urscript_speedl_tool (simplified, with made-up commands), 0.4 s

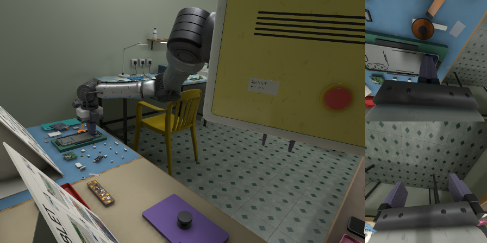R 434 402 843, 0 100 0, 92 0 -40, 94. L -362 427 895, 0 100 0, 70 0 72, 0. Base. Camera 1310, 3 37 93, 100 -9 0

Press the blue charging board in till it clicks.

right: speedl(in_tool([0.000, 0.000, 0.000, 0.00, 0.00, 0.00]), a=5)
right: rq_move(0)
left: speedl(in_tool([-0.001, 0.000, 0.023, 0.00, 0.00, 0.00]), a=5)
left: rq_move(254)
set_base([0.000, 0.000, 0.000])
